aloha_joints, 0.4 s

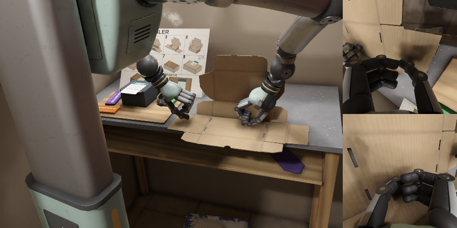R joints 71 43 -110 78 -47 20 28, 489 -213 9, -15 44 -88, -10 88 46, 0, tips 0 11 140, 23 11 109, 0 11 108, -23 11 109. L joints 71 33 -118 107 -21 -24 63, 436 1 35, 22 -49 -85, -7 86 -51, 0, tips 0 5 147, 23 -11 108, 0 -12 108, -23 -11 108. Torso joints 839. Base. Camera -510 -555 594, 75 49 -45, 51 -86 -9
[1.236, 0.577, -2.055, 1.870, -0.372, -0.419, 1.093, 0.00, 0.000, 0.005, 0.147, 0.023, -0.011, 0.108, 0.000, -0.012, 0.108, -0.023, -0.011, 0.108, 1.238, 0.754, -1.914, 1.359, -0.824, 0.343, 0.489, 0.00, 0.000, 0.011, 0.140, 0.023, 0.011, 0.109, 0.000, 0.011, 0.108, -0.023, 0.011, 0.109, 0.839, 0.000, 0.000, 0.000]

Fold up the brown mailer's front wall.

[1.203, 0.582, -2.037, 1.995, -0.328, -0.602, 1.226, 0.00, 0.000, 0.000, 0.145, 0.023, -0.012, 0.108, 0.000, -0.012, 0.108, -0.023, -0.012, 0.108, 1.217, 0.730, -1.918, 1.323, -0.806, 0.359, 0.477, 0.05, 0.000, -0.014, 0.150, 0.023, 0.011, 0.109, 0.000, 0.012, 0.108, -0.023, 0.011, 0.109, 0.838, 0.000, 0.000, 0.000]
